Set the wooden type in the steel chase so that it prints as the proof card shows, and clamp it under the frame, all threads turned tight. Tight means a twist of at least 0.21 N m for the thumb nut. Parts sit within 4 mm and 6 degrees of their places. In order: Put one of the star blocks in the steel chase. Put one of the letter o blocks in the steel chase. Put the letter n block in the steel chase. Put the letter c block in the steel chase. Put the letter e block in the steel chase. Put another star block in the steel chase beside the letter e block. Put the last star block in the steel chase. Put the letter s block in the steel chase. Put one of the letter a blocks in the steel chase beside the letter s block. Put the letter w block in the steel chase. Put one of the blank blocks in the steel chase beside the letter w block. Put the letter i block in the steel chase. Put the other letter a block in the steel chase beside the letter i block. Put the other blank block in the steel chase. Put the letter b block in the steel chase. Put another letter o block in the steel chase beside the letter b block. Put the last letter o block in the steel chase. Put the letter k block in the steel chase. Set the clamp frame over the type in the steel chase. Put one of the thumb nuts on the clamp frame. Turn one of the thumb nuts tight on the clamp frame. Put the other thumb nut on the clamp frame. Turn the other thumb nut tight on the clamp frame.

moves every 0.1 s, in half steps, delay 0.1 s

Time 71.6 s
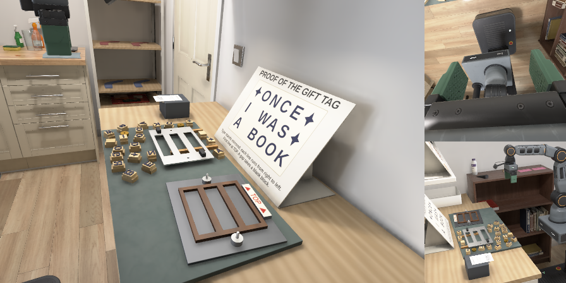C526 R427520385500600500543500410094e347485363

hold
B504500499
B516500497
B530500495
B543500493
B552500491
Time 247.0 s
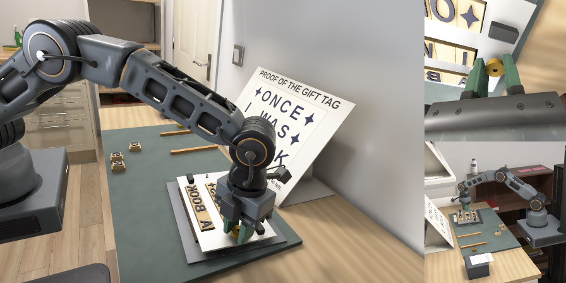C526 R521592342500600500563500422025e443517363

R500500500500612500500
R500500500500612500500
R500500500500612500500
R500500500500614500500
R500500500500614500500
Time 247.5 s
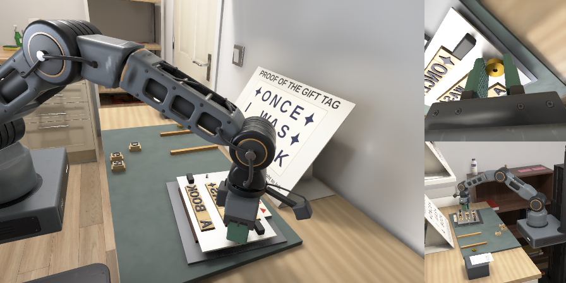C526 R521592342500600500463500407025e443517363

R500500500500614500500
R500500500500612500500
R500500500500612500500
R500500500500612500500
R500500500498612501500
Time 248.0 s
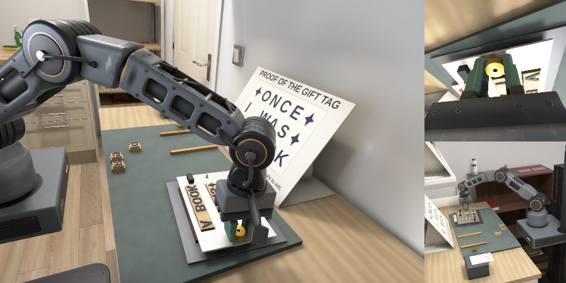C526 R521592342500600500400500497025e443517362

R500500500498612501500
R500498500500612500500
R500498500500614500500
R500498500500612500500
R500498500500614500500
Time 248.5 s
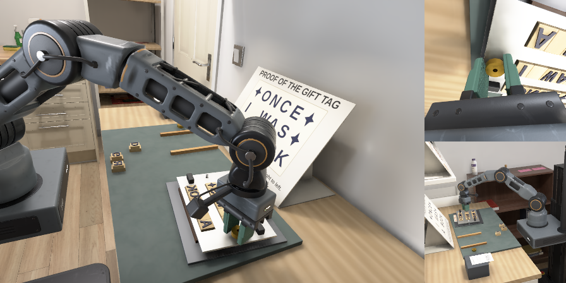C526 R521592342500600500448500586025e443517362

R500498500500606500510
R500498500500566500508
R500498500500522500500
hold
hold
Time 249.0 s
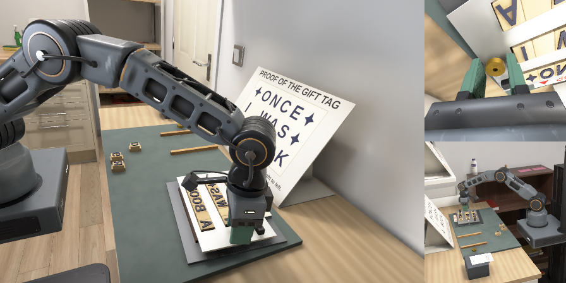C526 R521592342500600500496500600033e443517362

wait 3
R500500500498454501500
R500500500498406501500
R500500500500388500500
R500500500500388500500
R500500500500388500500
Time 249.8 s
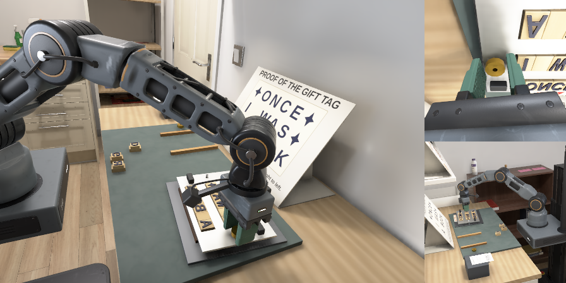C526 R521592342500600499444500583033e443517363

R500500500501388502500
R500500500501388502500
R500500500500388500500
R500500500500386500500
R500500500500386500500
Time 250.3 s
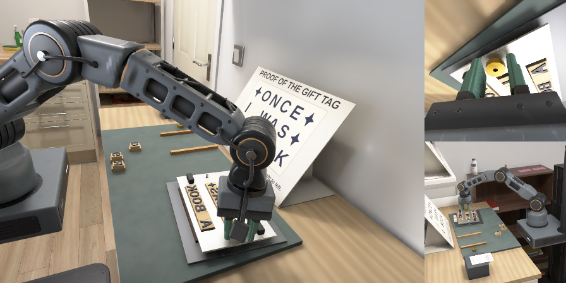C526 R521592342500600499402500482033e443517363

R500500500501388502500
R500500500501388502500
R500500500500388500500
R500500500500386500500
R500500500500388500500
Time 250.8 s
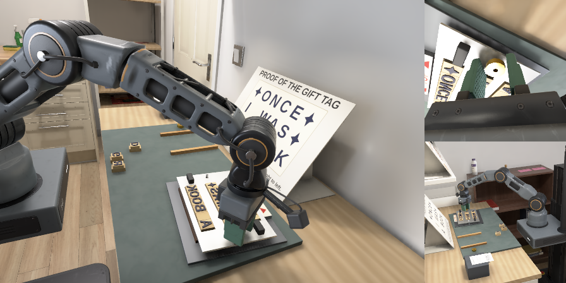C526 R521592342500600500458500409033e443517363

R500500500500388500500
R500500500500388500500
R500500500501388502500
R500502500501388502500
R500500500500386500500
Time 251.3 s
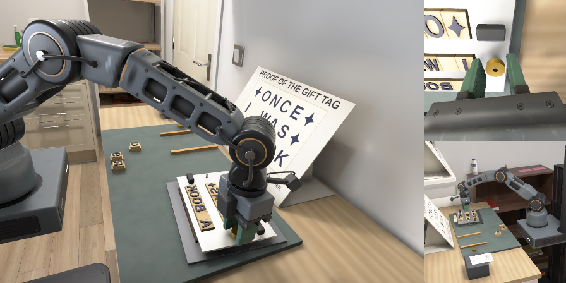C526 R521592342500600500558500418033e443517363

R500498500500388500500
R500500500500388500500
R500502500500388500500
R500500500500388500500
R500498500500386500500
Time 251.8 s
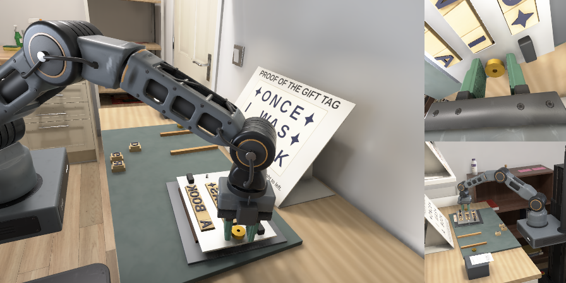C526 R521592342500600500599500510033e443517363

R500500500500394500481
R500500500500436500500
R500500500500476500500
hold
hold
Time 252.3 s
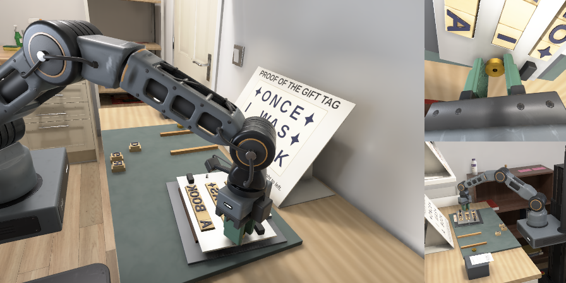C526 R521592342500600500568500574026e443517363

hold
R500500500500508500500
R500500500500548500500
R500500500500590500500
R500500500500610500500
